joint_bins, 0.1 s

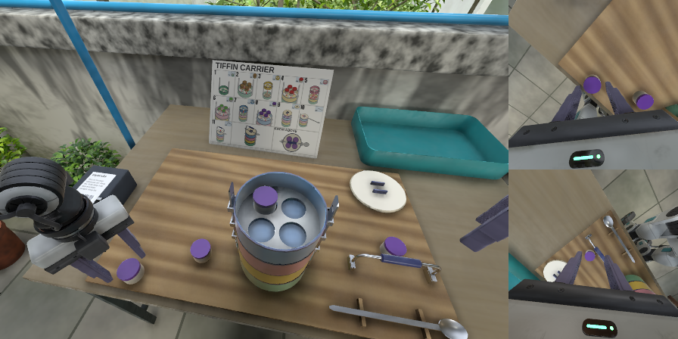R joints 122 75 -109 120 -77 96 2, 362 -342 224, 0 0 -100, -67 74 0, 55. L joints 87 82 -103 138 -102 79 -72, 289 308 75, 0 -1 -100, 78 -63 0, 60. Torso joints 357. Base. Camera 150 9 547, 69 8 -72, 11 -99 0

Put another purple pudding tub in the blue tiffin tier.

128 128 128 128 128 128 128 110 124 127 126 126 123 124 128 119 128 128 128 128
